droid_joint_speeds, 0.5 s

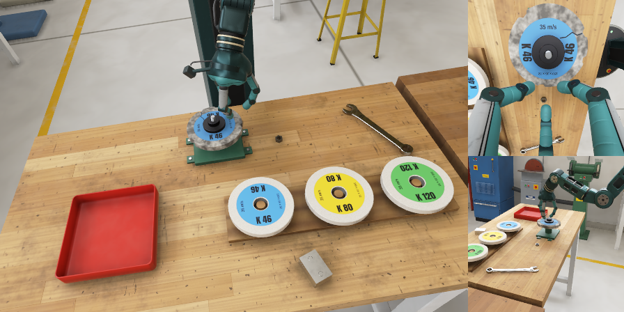R joints 17 25 89 -16 -78 -156, 541 -176 147, 0 0 -100, -73 68 0, 41, tips 0 -28 152, 25 14 152, -25 14 152. Torso joints 842. Base. Camera 1131 -342 697, -62 15 -77, 34 94 -9

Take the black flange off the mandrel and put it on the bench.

[0.23, -0.01, -0.19, 0.13, 0.25, -0.17, 0.72, 0.000, 0.000, 0.000, 0.000, 0.000, 0.000, 0.000, 0.000, 0.000, 0.000, 0.000, 0.000, 0.000]
